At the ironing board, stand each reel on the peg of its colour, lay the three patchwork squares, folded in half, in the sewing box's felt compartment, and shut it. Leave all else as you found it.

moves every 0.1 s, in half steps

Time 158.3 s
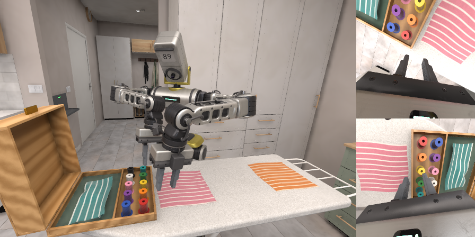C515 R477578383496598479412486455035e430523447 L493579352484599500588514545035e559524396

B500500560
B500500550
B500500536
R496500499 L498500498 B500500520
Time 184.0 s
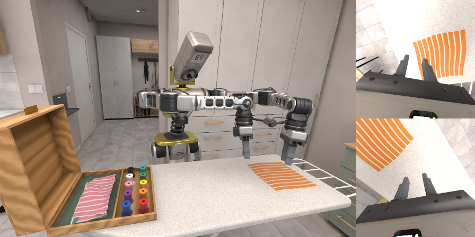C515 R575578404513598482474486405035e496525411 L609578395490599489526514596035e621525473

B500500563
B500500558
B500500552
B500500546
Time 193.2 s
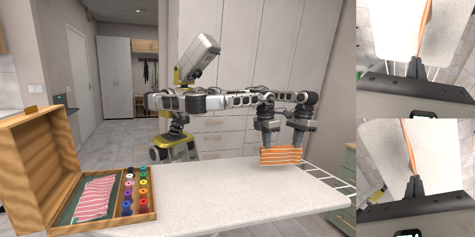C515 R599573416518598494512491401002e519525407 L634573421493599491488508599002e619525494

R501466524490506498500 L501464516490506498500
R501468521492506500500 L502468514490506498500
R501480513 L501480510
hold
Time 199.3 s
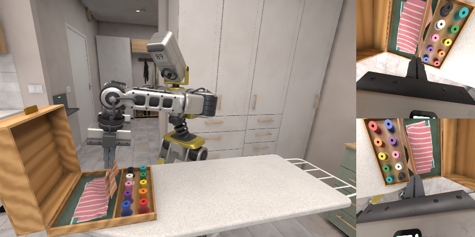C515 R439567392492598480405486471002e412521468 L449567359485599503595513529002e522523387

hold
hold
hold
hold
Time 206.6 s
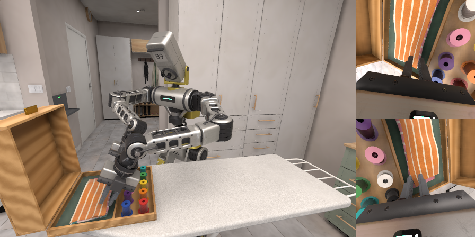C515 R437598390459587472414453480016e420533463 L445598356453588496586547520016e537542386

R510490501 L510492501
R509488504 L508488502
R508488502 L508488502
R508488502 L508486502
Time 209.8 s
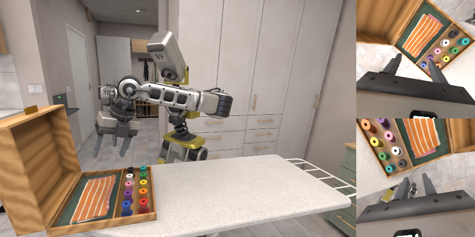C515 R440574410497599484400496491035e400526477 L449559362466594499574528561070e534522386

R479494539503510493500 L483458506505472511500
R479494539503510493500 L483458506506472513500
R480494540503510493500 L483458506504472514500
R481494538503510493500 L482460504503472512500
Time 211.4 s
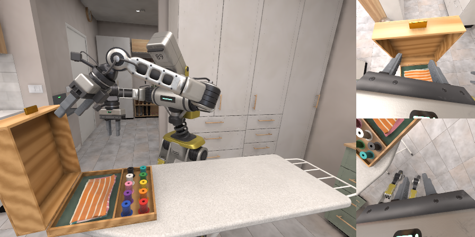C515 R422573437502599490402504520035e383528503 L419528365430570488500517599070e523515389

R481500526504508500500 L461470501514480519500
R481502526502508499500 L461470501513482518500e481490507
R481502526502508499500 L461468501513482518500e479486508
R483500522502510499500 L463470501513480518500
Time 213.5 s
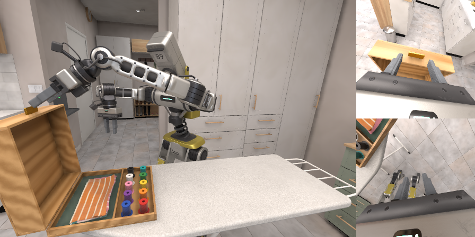C515 R416573445502600492404504529035e379528512 L402520364420557481477500597066e511514393

L488504500
L490506499
L492506498
L492504498
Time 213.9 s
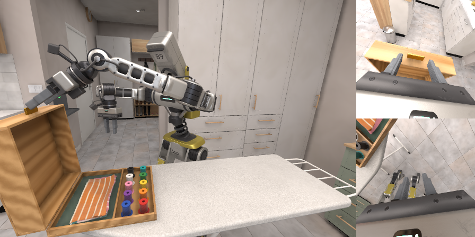C515 R416573445502600492404504529035e379528512 L400521364420557481477500597066e509514393

L490504499
L490504499
L489504497
L490506499499500498500
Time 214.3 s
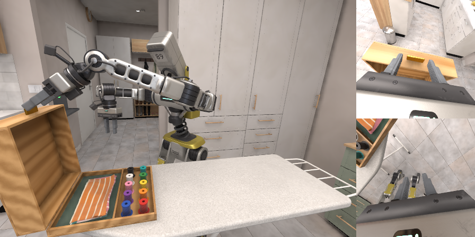C515 R416573445502600492404504529035e379528512 L398522363420557481477500597066e506514394

L492506498
L492506498
L492506498
L492506498
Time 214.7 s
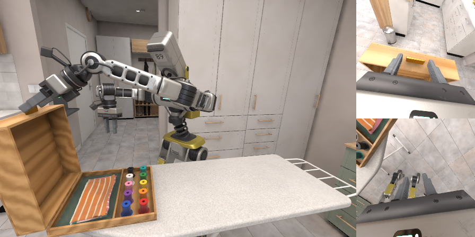C515 R416573445502600492404504529035e379528512 L396524363421558481477501597066e504515395

L492506498
L492506498
L495504499
L497502499
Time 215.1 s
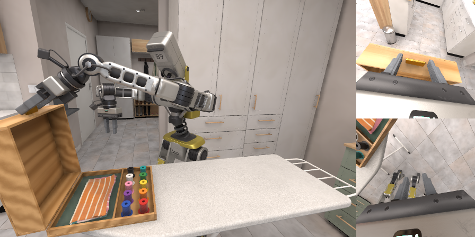C515 R416573445502600492404504529035e379528512 L394525363421558481477501597066e502515396

hold
hold
L500500500500500500476
hold
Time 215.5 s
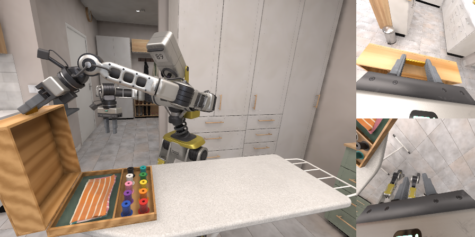C515 R416573445502600492404504529035e379528512 L394525363421558481477501597050e502515396

hold
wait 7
L507498500501500502500
L514496503
L521496504
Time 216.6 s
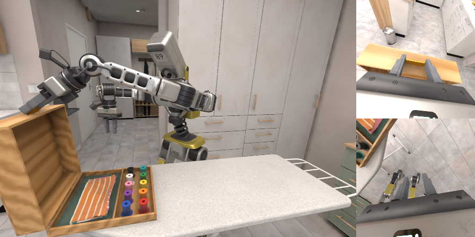C515 R416573445502600492404504529035e379528512 L395525363420557481477500597050e504516395

L524496504502500499500
L529496506
L536496509
L540496508e544492485
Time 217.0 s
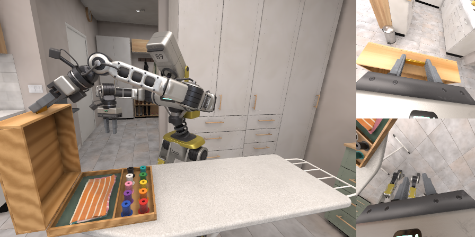C515 R416573445502600492404504529035e379528512 L401524364420557482477500597050e511516392

L543498509
L543498509
L543500509
L541502510
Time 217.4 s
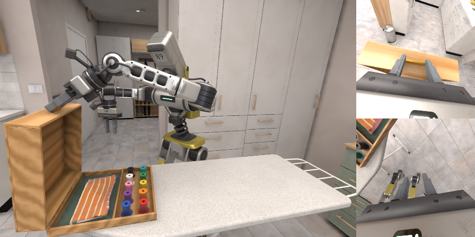C515 R416573445502600492404504529035e379528512 L409524366420557482478500597050e522516389

L541502510
L541504510
L541504510
L541506510
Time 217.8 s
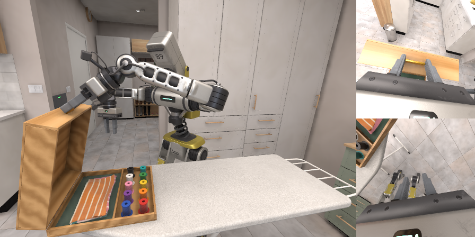C515 R416573445502600492404504529035e379528512 L418525368420557481477500597050e531517387

L541508510
L541508510e544500499
L541510510
L538510509
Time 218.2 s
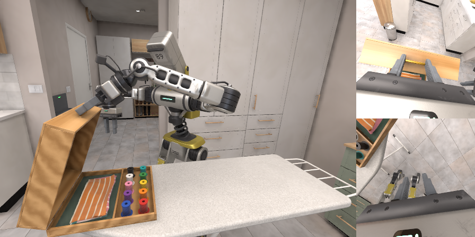C515 R416573445502600492404504529035e379528512 L428527370420557481477500597050e541518387

L537510510
L534510510
L531510509
L520506506
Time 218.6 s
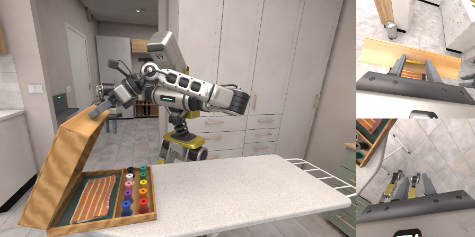C515 R416573445502600492404504529035e379528512 L436530372420557481477500597050e548520387

hold
hold
hold
L509500506
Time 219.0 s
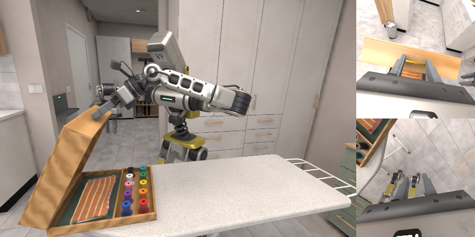C515 R416573445502600492404504529035e379528512 L437530372420557481477500597050e549520387

L518504510
L526508512
L531510512
L533514512
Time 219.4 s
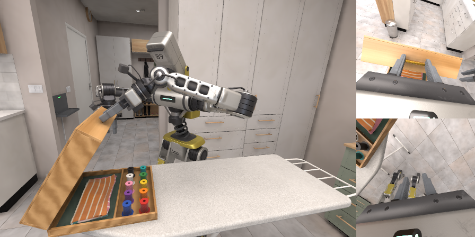C515 R416573445502600492404504529035e379528512 L442532374420557481476500597050e554522388

L536516513
L536520513
L536520513
L539524514
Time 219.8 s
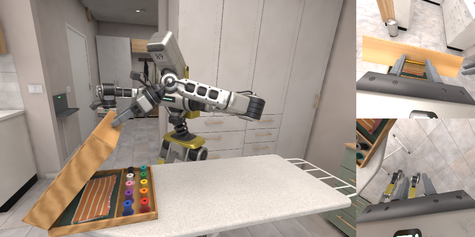C515 R416573445502600492404504529035e379528512 L450538376420557481476500597050e563525390

L539526514
L538528512
L538528512
L538530512501502497500
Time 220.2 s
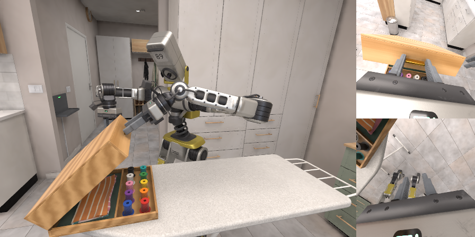C515 R416573445502600492404504529035e379528512 L458544378420557481476500597050e571528394

L535532511
L535534511
L535534511
L532536511
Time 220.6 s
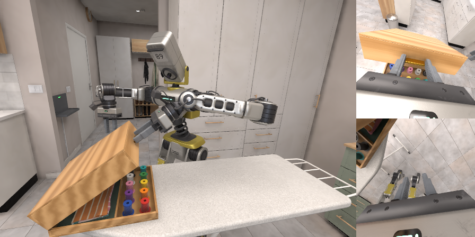C515 R416573445502600492404504529035e379528512 L465552379421558481477500597050e579530398

L532536511
L531538509
L530540510
L529540508
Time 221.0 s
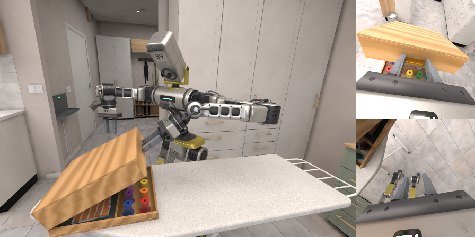C515 R416573445502600492404504529035e379528512 L471561381421558481476500597050e586532403

L526542508
L523540507
L523540507
L520540506
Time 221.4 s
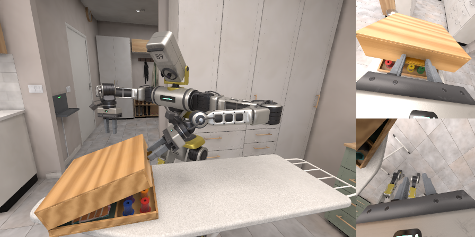C515 R416573445502600492404504529035e379528512 L475568382421558481476500597050e590533407

L520540506
L518538506
L515536505
L515534505
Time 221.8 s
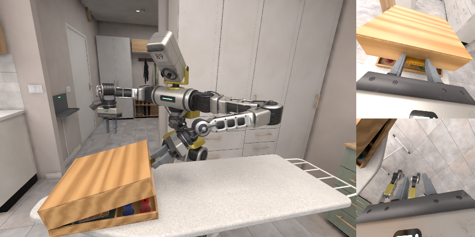C515 R416573445502600492404504529035e379528512 L479577383420557480476500597050e592533409

L512532504
L509528504
L509526504
L509524504
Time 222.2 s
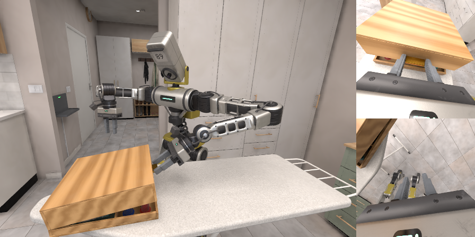C515 R416573445502600492404504529035e379528512 L480583383420557481476500597050e592533409

L507522503
L507514503
L504506502
hold
hold
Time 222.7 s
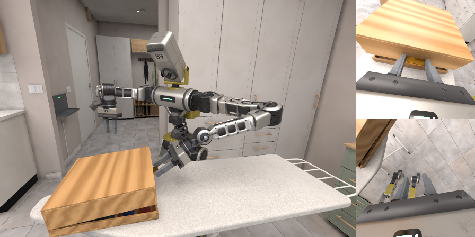C515 R416573445502600492404504529035e379528512 L481585383420557481476500597050e592534409

L504504502
L504508502
L504514502
L503514501502504499500
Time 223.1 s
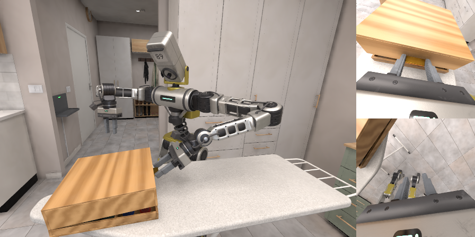C515 R416573445502600492404504529035e379528512 L481587383420557481477500597050e592534409

L503514501
L503514501
L503516501
L503516501
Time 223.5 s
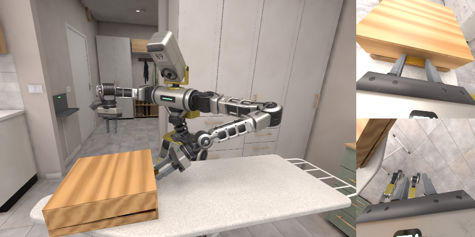C515 R416573445502600492404504529035e379528512 L481589383420557482477500597050e592534409

L503514501
L503514501
L503514501
L503512501
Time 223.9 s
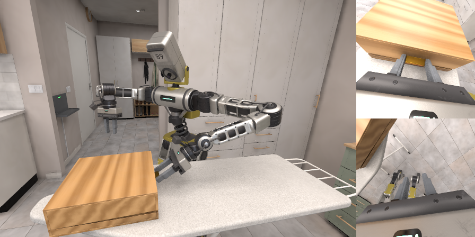C515 R416573445502600492404504529035e379528512 L482591383420557482477499597050e591534409

L503512501
L503512501
L503510501
L503510501
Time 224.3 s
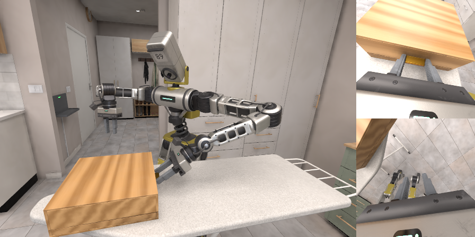C515 R416573445502600492404504529035e379528512 L482592383420557482477499597050e591535408

L503510501
L503510501
L503512501
L503514501
L500500500500500500500
hold
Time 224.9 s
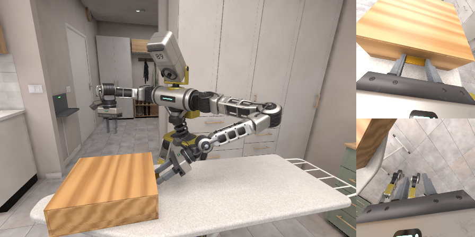C515 R416573445502600492404504529035e379528512 L482593383420557482477499597050e591535408

hold
hold
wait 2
L500500500499500498525
hold
